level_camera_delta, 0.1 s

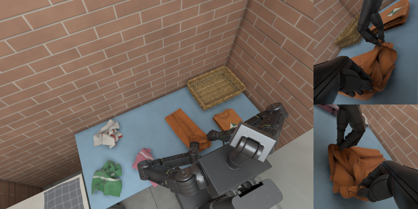R 292 1268 465, -7 100 4, -87 -8 48, 0, tips 13 31 105, 18 44 106, 2 41 105, -10 38 102, -23 40 91. L 184 1269 400, 2 100 7, -26 8 -96, 0, tips 12 -36 105, 19 -45 106, 3 -44 105, -11 -38 102, -23 -39 92. Base. Camera 1328, -6 85 52, 100 7 0

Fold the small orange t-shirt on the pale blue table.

R494485513499502499500t506541474i497473486m503488493r500500500 L488485507499496501500t507456473i496528485m501511494r500500500l500500500
